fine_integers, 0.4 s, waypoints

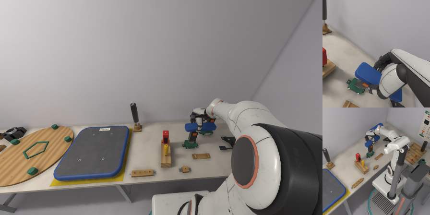R 534 -132 985, -2 -2 -100, 100 2 -2, 51, tips 22 29 176, 34 102 178, 8 102 177, -14 61 79, -31 59 72. Base. Camera 27 150 1565, 79 -5 -62, -7 -100 0
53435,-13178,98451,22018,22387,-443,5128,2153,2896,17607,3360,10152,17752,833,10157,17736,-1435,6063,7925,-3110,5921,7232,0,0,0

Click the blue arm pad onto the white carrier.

53425,-13164,98667,21985,22380,-418,4698,2152,2837,17566,3361,10169,17765,833,10173,17758,-1487,6052,7926,-3047,5914,7241,-25,7,3
